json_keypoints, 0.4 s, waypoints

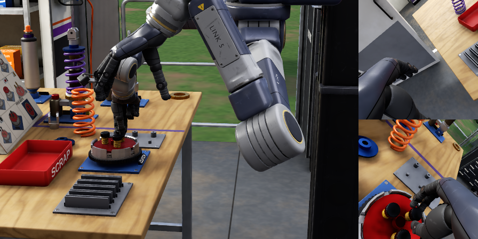R 464 -136 88, 0 0 -100, 18 -98 0, 20, tips 9 29 123, 26 63 126, 5 65 125, -10 43 56, -22 42 51. L 305 369 328, 0 0 -100, -100 0 0, 96, tips 15 12 123, 21 -106 124, 4 -106 125, -13 -107 122, -28 -104 102. Base. Camera 61 1433 603, 14 -95 -29, -99 -15 -1
{"right": {"points": [463.5, -135.4, 208.0, 460.2, -116.2, 88.0, 467.3, -155.5, 88.1], "thumb": [9.2, 29.3, 123.2], "index": [26.1, 63.3, 125.6], "middle": [5.2, 65.3, 125.3], "ring": [-10.1, 42.6, 56.1], "little": [-22.0, 41.8, 50.9]}, "left": {"points": [305.5, 369.8, 447.9, 247.1, 369.5, 328.1, 363.1, 369.4, 327.7], "thumb": [15.0, 12.0, 123.1], "index": [21.1, -105.7, 124.2], "middle": [4.0, -106.2, 125.3], "ring": [-12.5, -106.9, 121.5], "little": [-28.1, -104.4, 102.2]}, "base": [0.0, 0.0, 0.000]}

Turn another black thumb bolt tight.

{"right": {"points": [463.2, -136.2, 207.2, 444.8, -119.9, 87.2, 481.9, -153.3, 87.3], "thumb": [13.2, 24.3, 124.3], "index": [24.2, 69.3, 125.3], "middle": [6.2, 68.8, 125.0], "ring": [-10.0, 40.8, 63.9], "little": [-21.2, 39.8, 57.1]}, "left": {"points": [304.9, 369.6, 448.1, 246.7, 369.3, 328.2, 362.7, 369.3, 328.0]}, "base": [0.1, 0.0, 0.000]}
